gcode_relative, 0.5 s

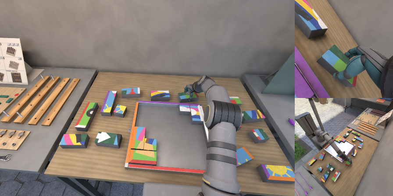R 685 -50 29, 0 0 -100, 97 24 0, 52, tips 13 7 105, 17 72 106, 3 72 105. Base. Camera 21 164 670, 70 5 -71, 7 -100 0

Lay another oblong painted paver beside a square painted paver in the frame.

G91 G1 X-1.5 Y1.4 Z19.4 A0.0 B0.0 C-2.0 S37.4
